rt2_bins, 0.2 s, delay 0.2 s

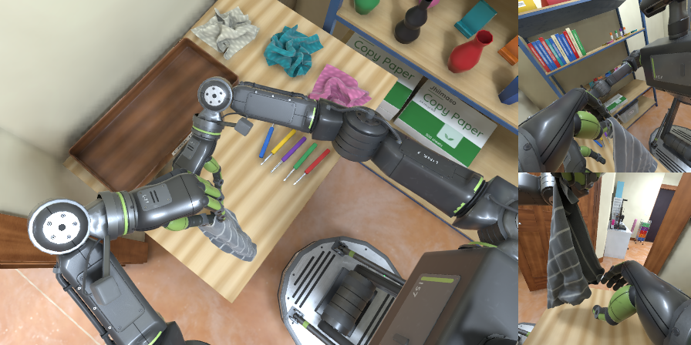R 547 45 175, -47 32 -82, 22 95 25, 45, tips 15 17 124, 21 77 125, 4 77 125, -13 77 122, -27 79 109. L 474 77 361, -40 -20 -89, 32 88 -34, 0, tips 15 -43 123, 20 -55 125, 5 -49 124, -13 -47 122, -28 -50 109. Base. Camera 375 97 933, 14 -21 -97, -81 -59 1

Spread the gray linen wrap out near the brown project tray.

0 128 128 128 128 128 128 135 128 128 128 128 128 128 128 128 128 128 128 128 128 128 128 128 128 128 128 128 128 255 128 128 128 128 128 128 128 128 128 128 128 128 128 128 128 128 128 128
